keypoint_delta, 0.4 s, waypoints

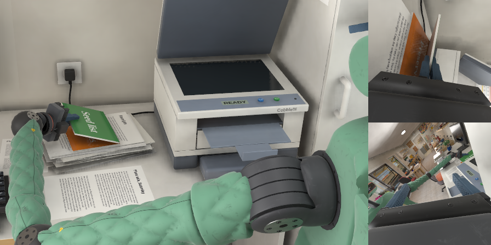R 493 543 1515, -96 12 -26, -19 42 89, 110. L -308 949 1696, 51 30 81, 35 -93 13, 4. Camera 1044, 2 49 87, 100 -4 0

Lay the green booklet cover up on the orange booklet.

R500500500500500500500500500 L500499499513466506487535496
